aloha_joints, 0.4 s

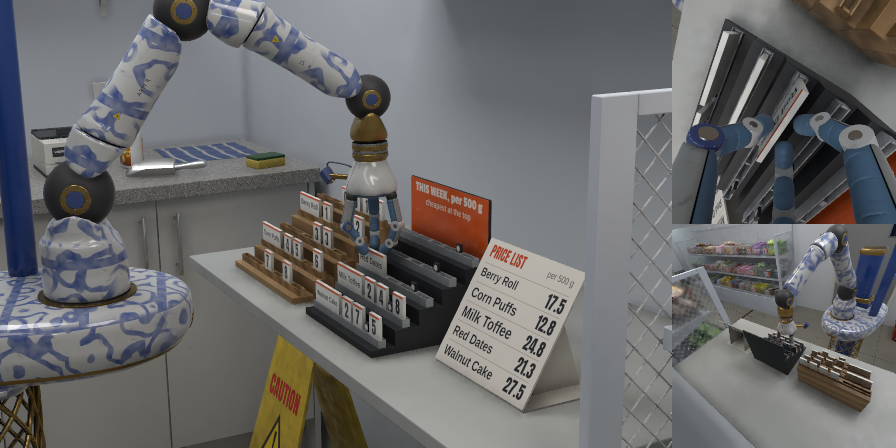R joints 3 27 1 97 -1 55 -17, 540 -21 121, 3 0 -100, 96 27 3, 21, tips 0 -19 146, 16 9 146, -16 9 147. Torso joints 535. Base. Camera 193 -1664 571, 16 96 -24, 98 -17 -2
[0.059, 0.463, 0.024, 1.692, -0.018, 0.959, -0.303, 0.15, 0.000, -0.019, 0.146, 0.016, 0.009, 0.146, -0.016, 0.009, 0.147, 0.535, 0.000, 0.000, 0.000]

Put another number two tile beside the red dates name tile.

[-0.012, 0.410, 0.042, 1.637, -0.021, 1.066, -0.218, 0.15, 0.000, -0.020, 0.146, 0.016, 0.009, 0.146, -0.016, 0.009, 0.147, 0.535, 0.000, 0.000, 0.000]
